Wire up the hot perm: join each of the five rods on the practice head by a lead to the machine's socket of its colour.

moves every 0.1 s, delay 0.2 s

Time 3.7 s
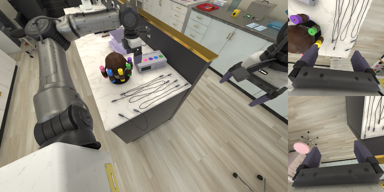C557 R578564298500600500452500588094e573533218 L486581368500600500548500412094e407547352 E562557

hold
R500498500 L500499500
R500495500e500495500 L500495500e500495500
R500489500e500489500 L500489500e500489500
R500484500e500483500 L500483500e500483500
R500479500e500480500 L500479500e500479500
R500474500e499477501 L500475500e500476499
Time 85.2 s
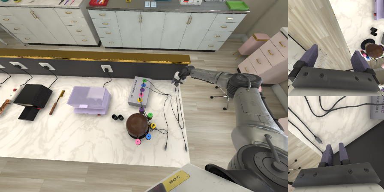C564 R568680376476596511408474530020e611591310 L374585218500600500564500577094e381533137 E474564

R526505513512488484500
R517506509508492489500
R509507505505496494500
R503506503
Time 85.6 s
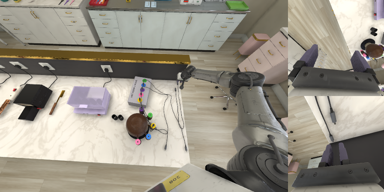C564 R581682383499596529400497506020e611590310 L374585218500600500564500577094e381533137 E474564

R501504501501500499500
hold
hold
hold
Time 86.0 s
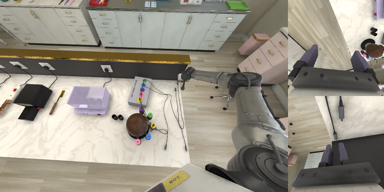C564 R581684383501595532400500505020e610591311 L374585218500600500564500577094e381533137 E474564

R500506500496500500500
R500513500491500500500
R500521501487501500500
R500525500486501500500
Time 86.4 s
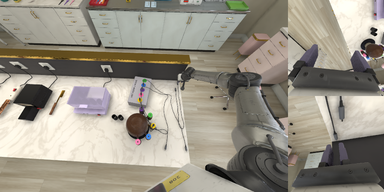C564 R582686383501596528400500504020e608593312 L374585218500600500564500577094e381533137 E474564

R500525499490501501500
R500522499495501501500
R501519500498500500500
R500516500
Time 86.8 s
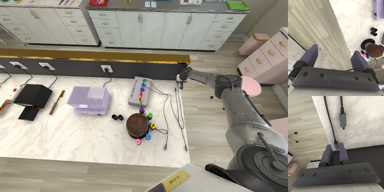C564 R581695383500599512400499506020e596602314 L374585218500600500564500577094e381533137 E474564

R500511500
R500505500
R500501501
R500501501500500500480
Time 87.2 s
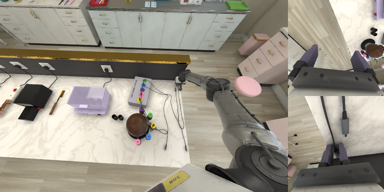C564 R582701383500599511400500506020e591606313 L374585218500600500564500577094e381533137 E474564

R500501500
hold
hold
hold
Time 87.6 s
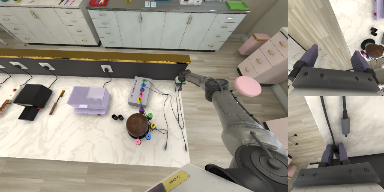C564 R582701383500599511400500506013e591606313 L374585218500600500564500577094e381533137 E474564

hold
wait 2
R499497500
R499492500501501500500
R498484501502503501500
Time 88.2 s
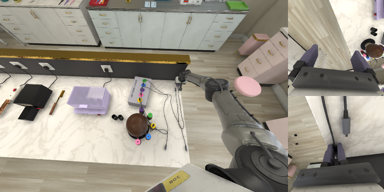C564 R581701383500599511400500506012e591606313 L374585218500600500564500577094e381533137 E474564

R496478501504506502500
R492474501508511504500
R487471501512515506500
R483471502514519508500
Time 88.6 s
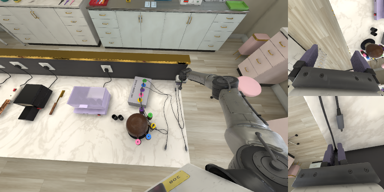C564 R579691384499598520402495517012e600598313 L374585218500600500564500577094e381533137 E474564

R479471502515521511500
R477473502515522514500
R477473502515521517500
R476474502513520520500
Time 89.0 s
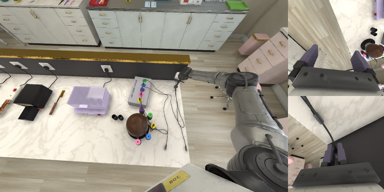C564 R571681384494592539411477539012e610590311 L374585218500600500564500577094e381533137 E474564

R475474501512518522500
R473475501510516524500
R472476501508514526500
R471478501506512528500
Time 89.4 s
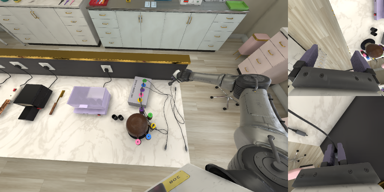C564 R561670385480579558435445553012e617590306 L374585218500600500564500577094e381533137 E474564

R471479500504510529500
R469481499501508530500
R467483498498506531500e499523490
R466486498495504531500e495528489
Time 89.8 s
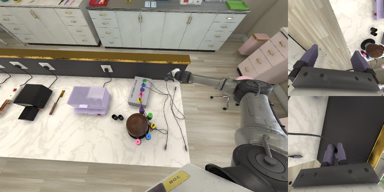C564 R546660385457561567477421557012e619596302 L374585218500600500564500577094e381533137 E474564

R465489498493502531500e491524493
R465492498490500531500
R465494497488498530500
R469497497487497526500
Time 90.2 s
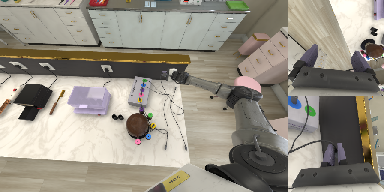C564 R534656384437546563510425565012e615604301 L374585218500600500564500577094e381533137 E474564

R473500498487496522500
R475501498486495521500e476480525
R472504496482492522500e469488523
R469508494478490522500
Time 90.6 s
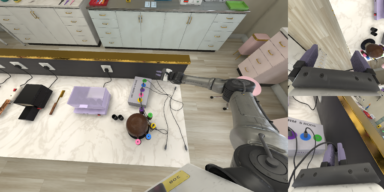C564 R521655383420531552530445578012e607597311 L374585218500600500564500577094e381533137 E474564

R468510495476488521500
R468513496476488519500
R469514497480490515500
R471514499485493511500
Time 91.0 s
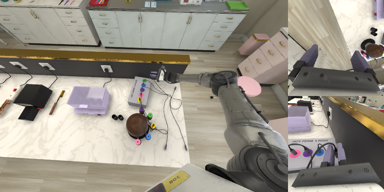C564 R508659382406518529527483595012e589598318 L374585218500600500564500577094e381533137 E474564

R477515501491497506500
R483515502496499503500
R490513501
R495511501
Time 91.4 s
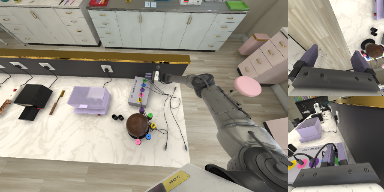C564 R498665382403511521521500598012e572606318 L374585218500600500564500577094e381533137 E474564

R499508501
R500505501
R500503500
hold
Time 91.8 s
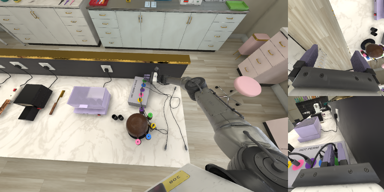C564 R497669382403510521521500598012e567609317 L374585218500600500564500577094e381533137 E474564

hold
hold
hold
R500503500
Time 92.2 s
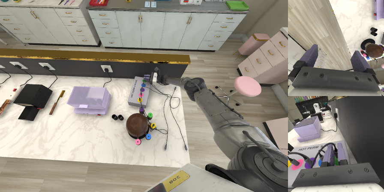C564 R497669382403510521521500598012e567610317 L374585218500600500564500577094e381533137 E474564

R501507500
R500508500
R500507500
R500506499
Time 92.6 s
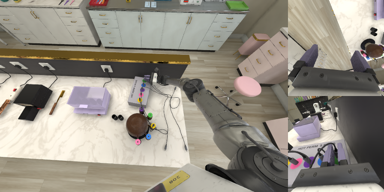C564 R497671382403510521521500598012e564612316 L374585218500600500564500577094e381533137 E474564

R501506498
R501506498
hold
hold
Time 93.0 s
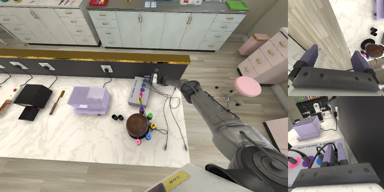C564 R497672382403509521521500598012e563614315 L374585218500600500564500577094e381533137 E474564

hold
R501507498
R502510498
R502511497
R502512497
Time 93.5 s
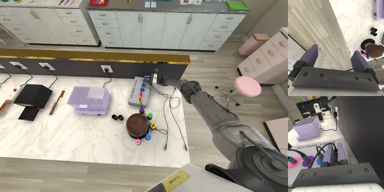C564 R497673382403509521521500598012e561615314 L374585218500600500564500577094e381533137 E474564

hold
hold
hold
R502511497
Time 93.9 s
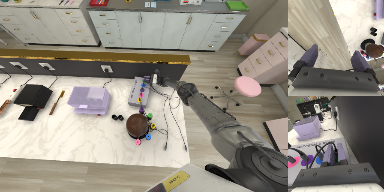C564 R497674382402508520521500598012e559617313 L374585218500600500564500577094e381533136 E474564

hold
R502511496
hold
hold
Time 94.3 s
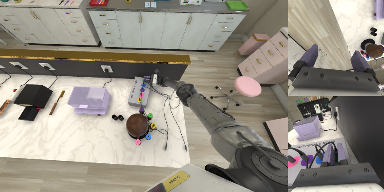C564 R497674382402508520520500598012e558617312 L374585218500600500564500577094e381533136 E474564

hold
R501505499
R500500500499500497510
R500499501500500497508
hold
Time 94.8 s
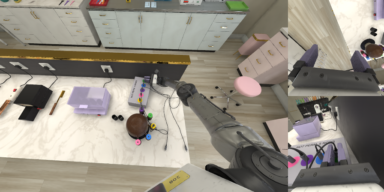C564 R497674382403509521521500598012e559616313 L374585218500600500564500577094e381533136 E474564

hold
hold
hold
hold
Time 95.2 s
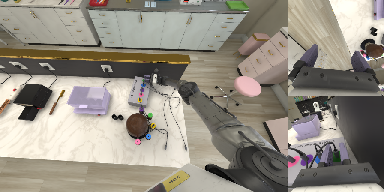C564 R497673383403511521521499598020e560615314 L374585218500600500564500577094e381532137 E474564

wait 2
R503500499
R508499498
R517497497500501500500
R524494497502502498500
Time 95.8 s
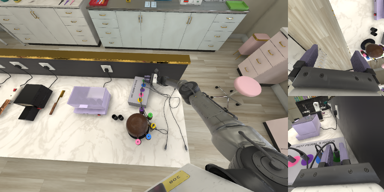C564 R498673382403511520521500598020e563614314 L374585218500600500564500577094e381533137 E474564

R531493496506504495500
R533493496511507491500
R533497498516510485500
R531501500520512480500
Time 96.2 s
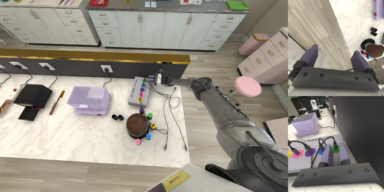C564 R512671380406517530528486595020e582606316 L374585218500600500564500577094e381533137 E474564

R530505500521513477500
R529506500519512476500
R523505499513507480500
R515503500508503485500
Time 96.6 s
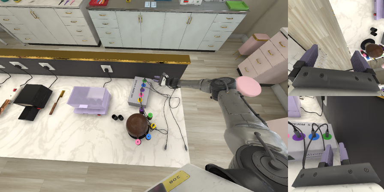C564 R523672380420532551534455582020e601604310 L374585218500600500564500577094e381533137 E474564

R510502501506503489500
R510503500505503490500
R511504499504502489500
R511502500504502488500
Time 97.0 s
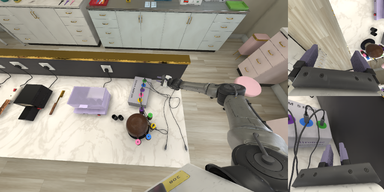C564 R529673380431543559527440575020e607608304 L374585218500600500564500577094e381533137 E474564

R513502499504501487500
R516504499504501486500
R516502502504502485500
R519503501503501482500
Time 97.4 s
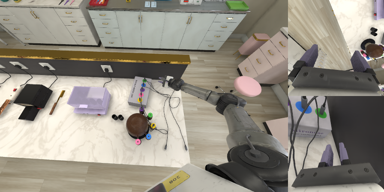C564 R535675380441552562515432572020e610618294 L374585218500600500564500577094e381533137 E474564

R524505498502499476500
R530505499500496471500
R531505498496494470500
R531505497493491471500
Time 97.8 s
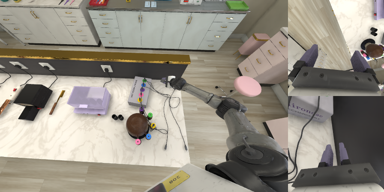C564 R544677379458567562492430571020e613619291 L374585218500600500564500577094e381533137 E474564

R530506496491488472500
R530507495488486474500
R529506495485483476500
R530505494483481479500
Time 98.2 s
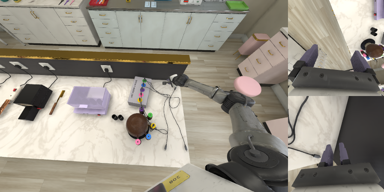C564 R558679377483588544451454574020e615610297 L374585218500600500564500577094e381533137 E474564

R529505494481479482500
R527505494480479485500
R522506495482481488500
R517506496486485492500
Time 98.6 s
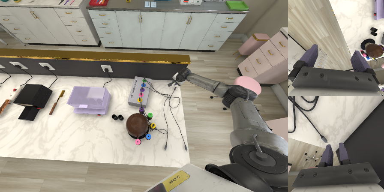C564 R570681375498599516423488562020e612605303 L374585218500600500564500577094e381533137 E474564

R511507497491490495500
R505507498496495497500
R501505499
R501503500
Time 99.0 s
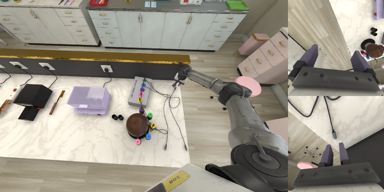C564 R574684374503600504415500553020e608605305 L374585218500600500564500577094e381533137 E474564

R501501501500500500500
hold
R499500500
hold
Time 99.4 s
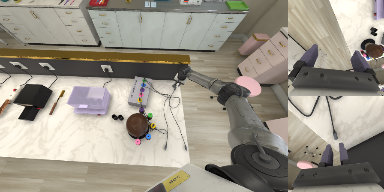C564 R574685374503600504415500553020e608606305 L374585218500600500564500577094e381533137 E474564

R499504499
R498511496
R496520493500499500500
R495529490500498500500
R496531491
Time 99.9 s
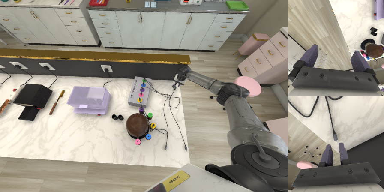C564 R574688373503600504415500553020e606608305 L374585218500600500564500577094e381533137 E474564

R498528494
R499520498
R500512500
R500505500
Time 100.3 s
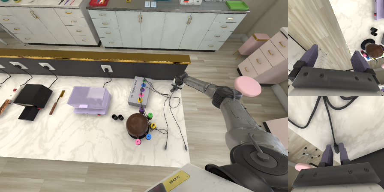C564 R572700370503600504414500551020e602613304 L374585218500600500564500577094e381533137 E474564

R500502500
hold
R500500500500500500480
hold
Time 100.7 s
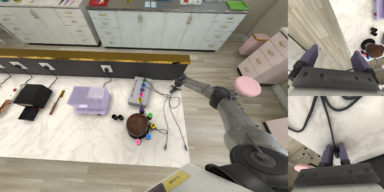C564 R572702370503600504414500551020e601614304 L374585218500600500564500577094e381533137 E474564

hold
hold
hold
hold
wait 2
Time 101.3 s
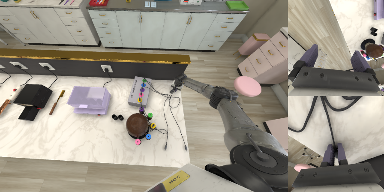C564 R572702370503600504414500551013e601614304 L374585218500600500564500577094e381533137 E474564

R500496500
R499491499
R495482494497500503500
R489476486493501506500
R479470475488503510500
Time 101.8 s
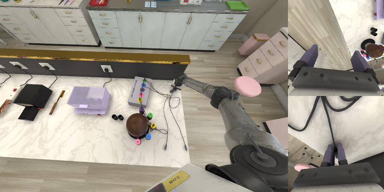C564 R571698369501600503414500551013e604612304 L374585218500600500564500577094e381533137 E474564

R470467464483504514500
R462465455479505519500
R458464450476506521500
R457464448475506521500
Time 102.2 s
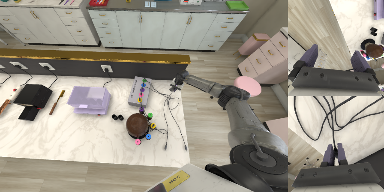C564 R560684355482597482418495556013e611608302 L374585218500600500564500577094e381533137 E474564

R456463448474506522500
R456462448474506522500
R456461449474506522500
R456461449474506522500
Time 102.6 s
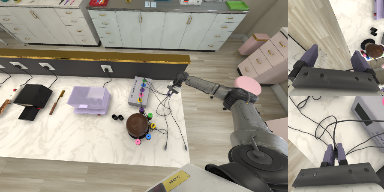C564 R541669334452575454425492566013e616608298 L374585218500600500564500577094e381533137 E474564

R457461450475506522500
R458461451475506522500
R459463453476506521500
R461471458479505518500
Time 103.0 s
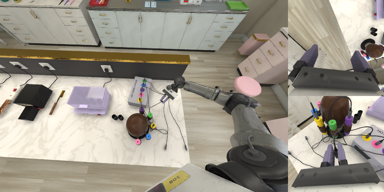C564 R521651311428532438434496575013e617613292 L374585218500600500564500577094e381533137 E474564

R465481463484504514500
R472494472490502509500
R480504481495501505500
R488510490498501502500
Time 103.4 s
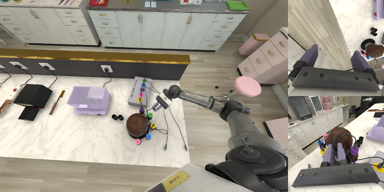C564 R509644298422508438438499578013e614623286 L374585218500600500564500577094e381533137 E474564

R494512495
R498510498
R499506500
R500503500
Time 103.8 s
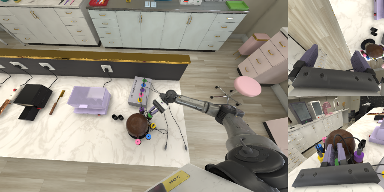C564 R506649295421505439439500579013e611627284 L374585218500600500564500577094e381533137 E474564

hold
hold
hold
R500504500
R500508500
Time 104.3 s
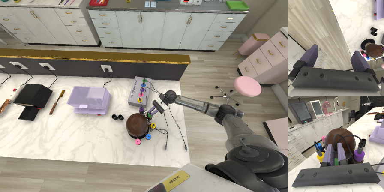C564 R506649295421505439439500579013e611627284 L374585218500600500564500577094e381533137 E474564

R500509500
R500506500
R501505500
R501505499
